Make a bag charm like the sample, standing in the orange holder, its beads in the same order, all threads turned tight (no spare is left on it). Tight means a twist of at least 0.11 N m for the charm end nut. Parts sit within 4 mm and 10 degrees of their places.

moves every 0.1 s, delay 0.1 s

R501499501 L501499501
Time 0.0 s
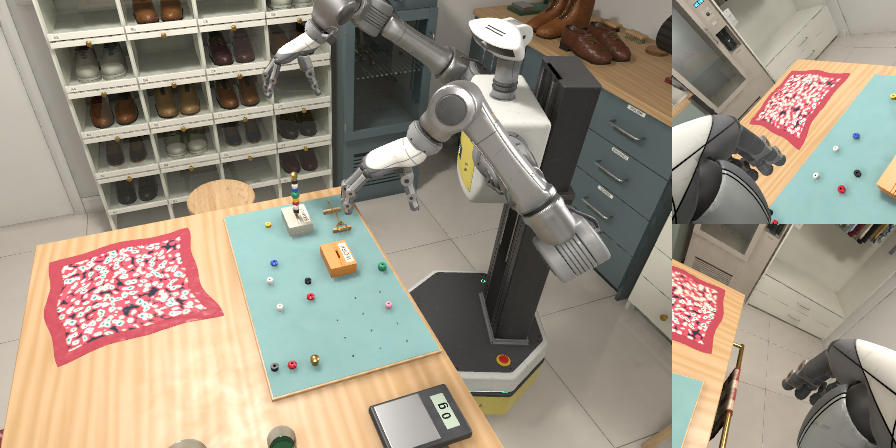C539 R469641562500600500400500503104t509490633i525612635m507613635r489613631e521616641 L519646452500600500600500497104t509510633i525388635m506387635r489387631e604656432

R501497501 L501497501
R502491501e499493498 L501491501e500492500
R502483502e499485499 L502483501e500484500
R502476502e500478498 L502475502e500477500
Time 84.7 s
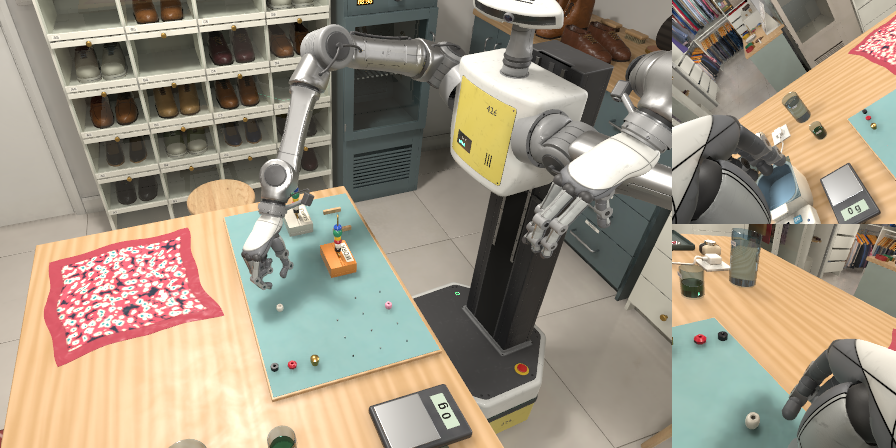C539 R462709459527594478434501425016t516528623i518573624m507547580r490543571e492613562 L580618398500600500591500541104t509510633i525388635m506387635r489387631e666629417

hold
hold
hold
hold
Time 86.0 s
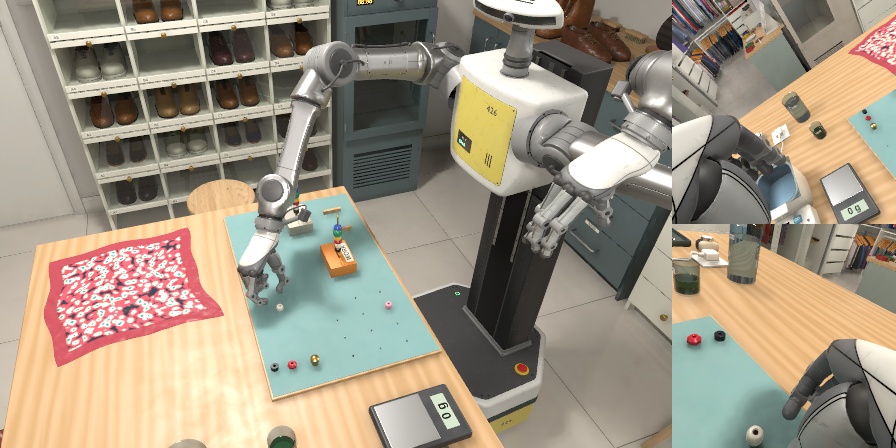C539 R461713454526594477433500425016t516528623i518573624m507547580r490543571e493620555 L580618398500600500591500541104t509510633i525388635m506387635r489387631e666629417

R512508491
R509508494
R505508497
R502507500
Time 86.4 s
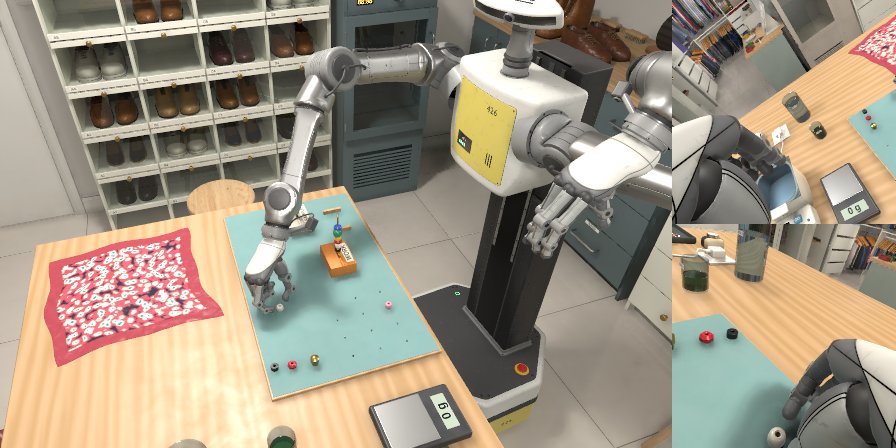C539 R465717451525594477433500425016t516528623i518573624m507547580r490543571e494623553 L580618397500600500591500541104t509510633i525388635m506387635r489387631e666629417

hold
hold
R501500502
Ri500499500
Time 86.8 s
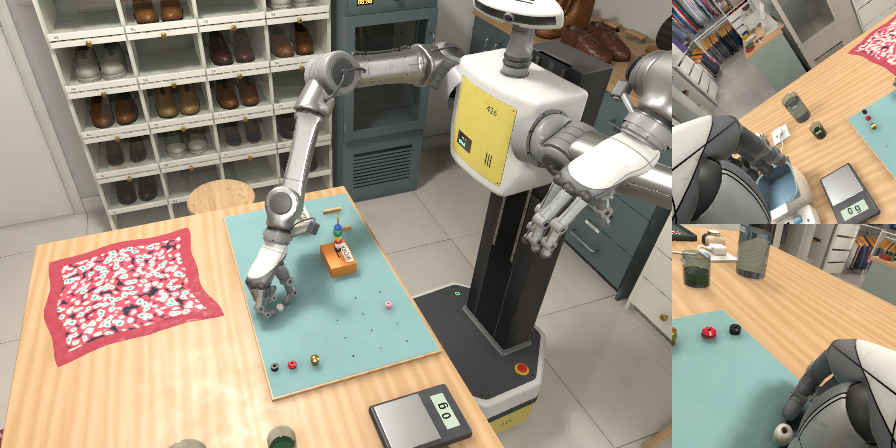C539 R465719450525594477433500425016t516528622i518573624m507547580r490543571e494625552 L580618398500600500591500541104t509510633i525388635m506387635r489387631e666629417

Rt500502500i500497500
Rt501505500i501494500
hold
Rt501505500i501494500
Rt501505500i500494500
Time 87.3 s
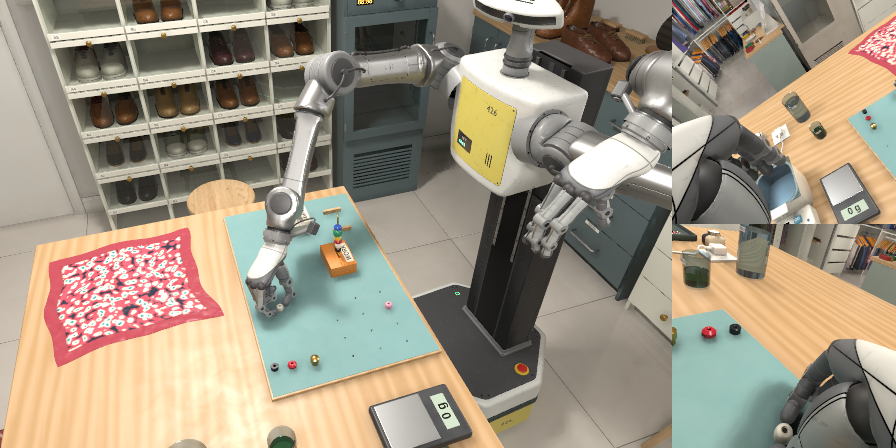C539 R465719450525594477433500425009t517533622i519568624m507547580r490543571e494625552 L580618398500600500591500541104t509510633i525388635m506387635r489387631e666629417

Rt501505500i500494500
Rt501505500i500494500
Rt500502499i500497498
Rt500504498i501495497m500500498r500500498
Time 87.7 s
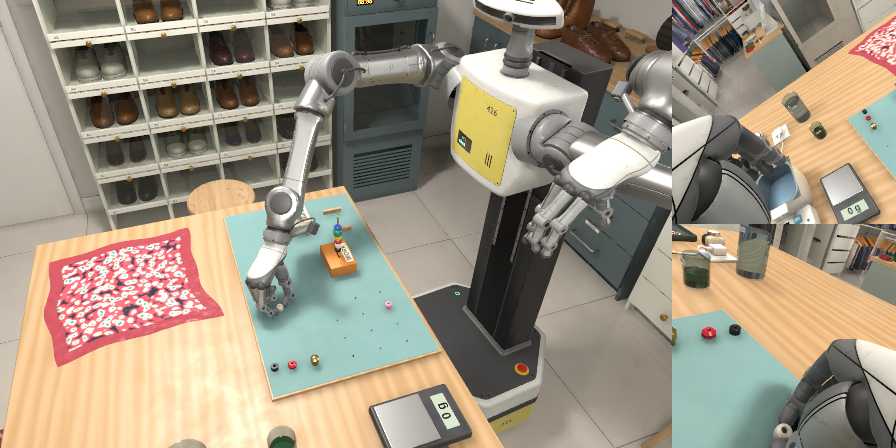C539 R465718450525594477433499425003t517536623i518565625m507547580r490543571e494625552 L580618398500600500591500541104t509510633i525388635m506387635r489387631e666629417

Rt500504498i501494497m500500496r500500497
R501498501t500506498r500500497
R501493501t500504499i500496499m500500497r500500497
R501487502t500503499i500497499m500500497r500500497
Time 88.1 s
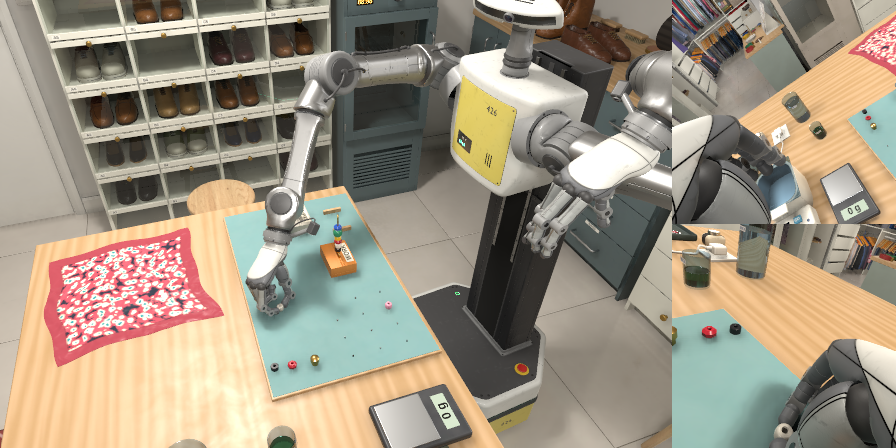C539 R465719450525594477433500425003t517536622i519564624m507547576r490543568e494625552 L580618398500600500591500541104t509510633i525388635m506387635r489387631e666629417

R501482506t500503499r500501498
R502478511t500503499r500501498
R505476523
R507474534
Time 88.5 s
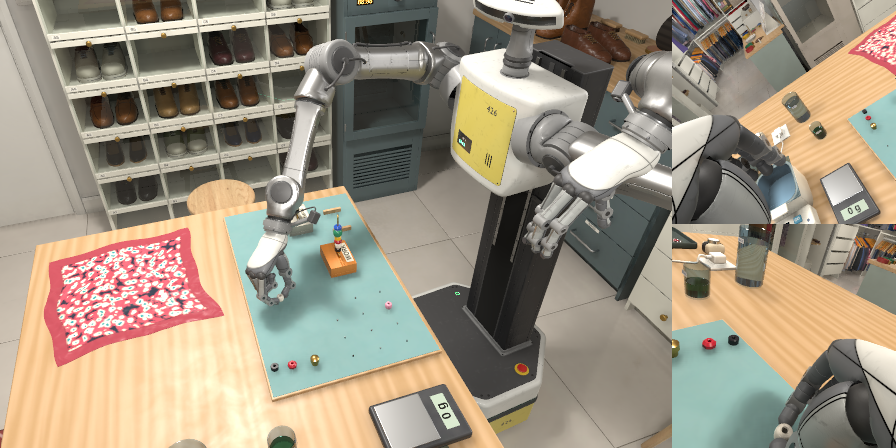C539 R466711453525594477433499425003t517536622i519564624m507547574r489544565e494619554 L580618398500600500591500541104t509510633i525388635m506387635r489387631e666629417

R509473542
R511472544
R516472543t500504499i501496498
R521471540t500504499m500501499
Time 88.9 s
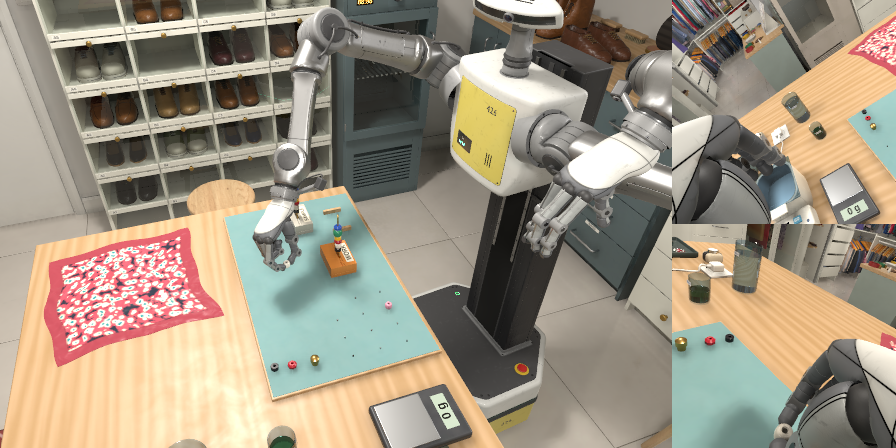C539 R469700469525594476433499426003t517536622i519564624m507547574r490544565e489607571 L580618398500600500591500541104t509510633i525388635m506387635r489387631e666629417

R526471537t500505499i501495498m500501498r500501499e508465529
R530471533t500506499m500501498
R534472529t500506498m500500498r500501498
R537473526t500505498m500500498
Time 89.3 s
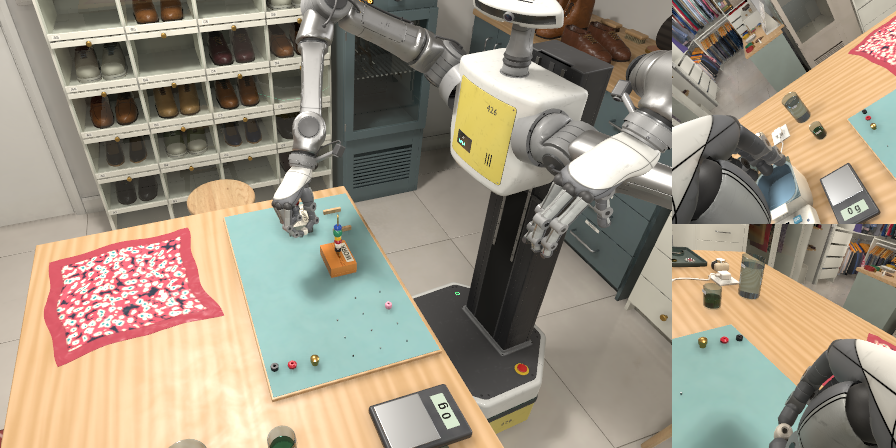C539 R480688483524594476433499426003t517537623i519564624m507548572r489545564e491594586 L580618398500600500591500541104t509510633i525388635m506387635r489387631e666629417

R535475523t500505498
R530479519
R518488512
R507496505
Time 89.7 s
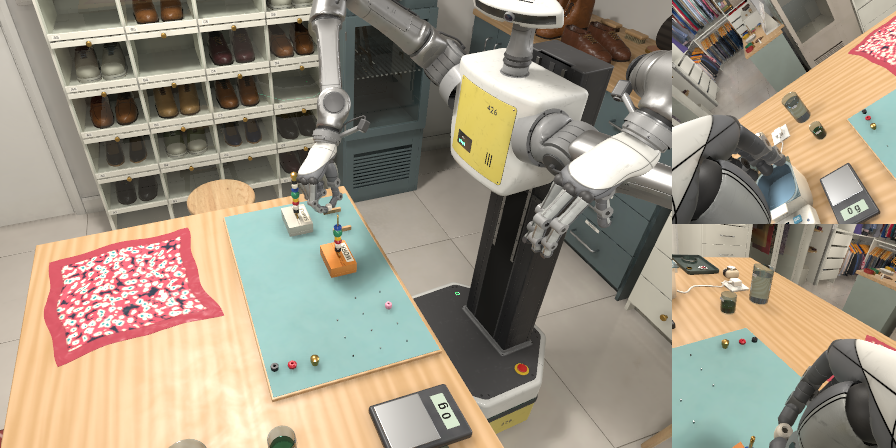C539 R493679492525594476433499426003t517537622i519564624m507548570r489546562e496583596 L581618398500600500591500541104t509510633i525388635m506387635r489387631e666629417

Rt500504499
R500499501500500499500t500503499i501497498m500500501
R501499501t500503499m500500502r500499501
R505499498t500503499i500497499r500499502
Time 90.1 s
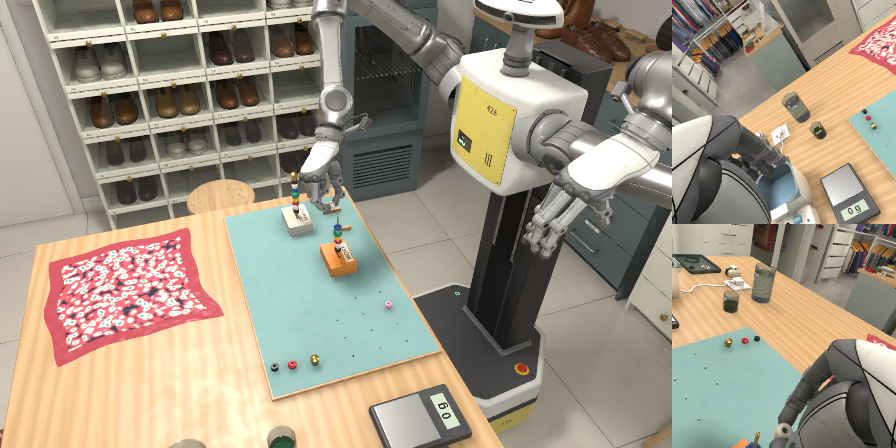C539 R494679492526594477433500426003t517537622i519564624m507548570r489546563e497581596 L580618397500600500591500541104t509510633i525388635m506387635r489387631e666628417

R508500495t500503499m500500502
R509501492
R509501492
R506502496
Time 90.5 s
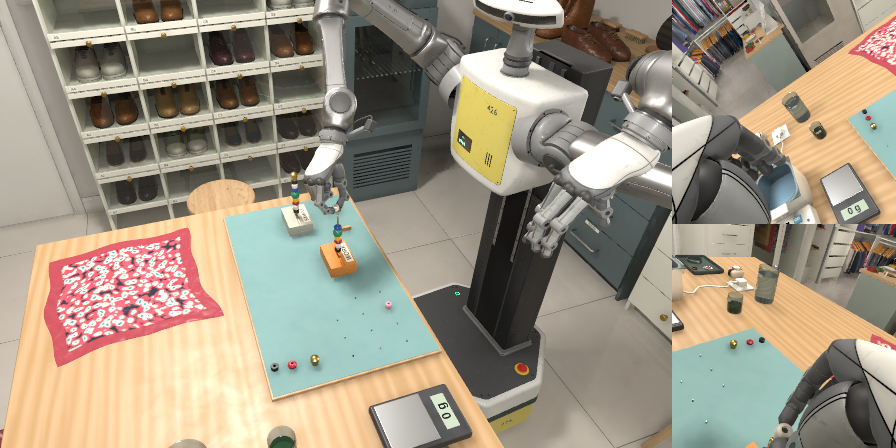C539 R497679489526594477433500425003t517537622i518564624m507548573r489545564e498582594 L580618398500600500591500541104t509510633i525388635m506387635r489387631e666629417

R502503500
R500503502
R500503502
R501503501
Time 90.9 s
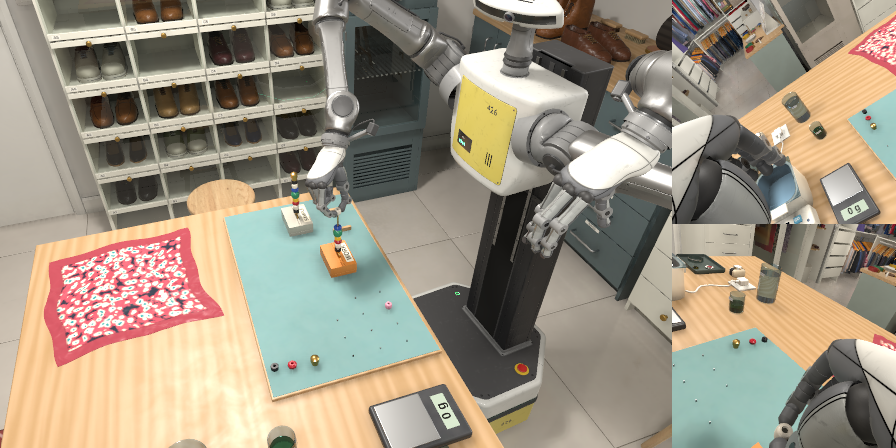C539 R497681489526594477433500426003t517537622i518564624m507548573r489545564e497583592 L580618398500600500591500541104t509510633i525388635m506387635r489387631e666628417

R501503501
R501502501
hold
hold
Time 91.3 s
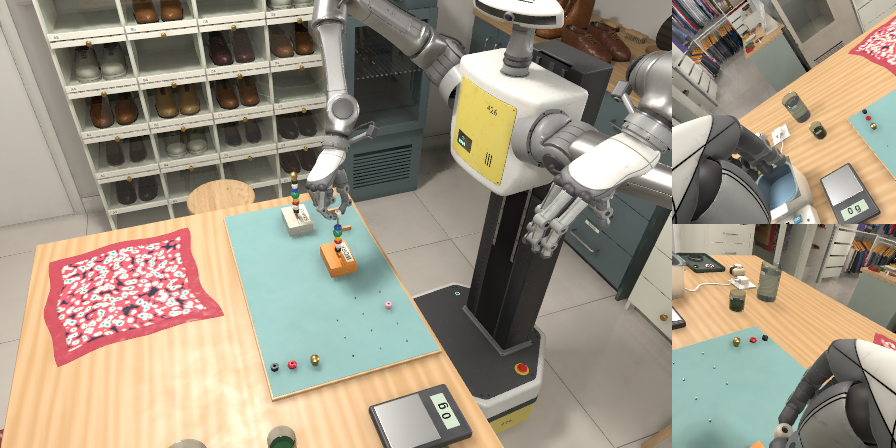C539 R498682488526594477433500426003t517537622i518564624m507548573r489545564e496584592 L580618398500600500591500541104t509510633i525388635m506387635r489387631e666629417

hold
hold
hold
R500498502
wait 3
R501508502
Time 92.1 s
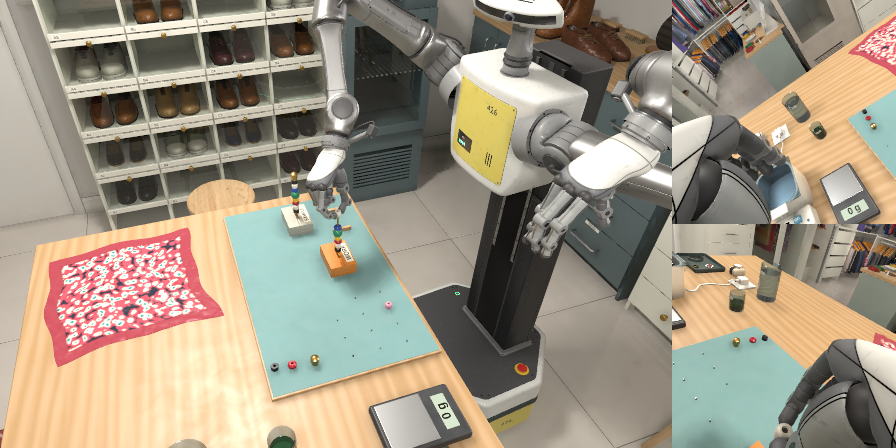C539 R497682489526594477433500425003t517537622i518564624m507548573r489545564e496584592 L580618398500600500591500541104t509510633i525388635m506387635r489387631e666629417

R501516502
R500517501e491515494
R500512501
hold
